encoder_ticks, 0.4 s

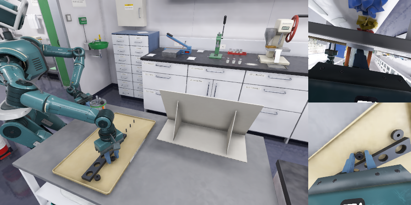R joints 80 73 -104 53 -78 69 -137, 413 -639 19, 0 0 -100, -90 -43 0, 31. L joints 82 -3 -133 103 -19 -54 -59, 376 -175 25, 53 -75 -39, 82 57 1, 0. Torso joints 379. Base. Camera 388 -1202 592, 33 81 -49, 92 -38 -2
2953,2876,866,2655,1164,2835,494,31,2981,2009,535,3216,1835,1431,1381,0,379,0,0,2048

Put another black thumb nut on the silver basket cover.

2952,2873,867,2648,1167,2834,490,17,2978,2003,529,3206,1853,1446,1379,0,378,0,0,2048
